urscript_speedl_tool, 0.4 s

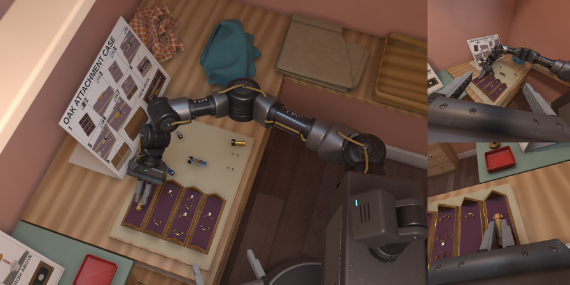R -197 1421 584, -22 74 -64, -94 0 33, 13. L 38 1052 287, -29 37 88, 96 8 28, 110. Camera 1461, 1 88 48, 100 -2 0

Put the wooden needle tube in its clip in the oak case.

speedl(in_tool([-0.018, 0.001, 0.019, 0.00, 0.09, 0.00]), a=5) # right
rq_move(255) # right
speedl(in_tool([0.000, 0.000, 0.000, 0.00, 0.00, 0.00]), a=5) # left
rq_move(0) # left
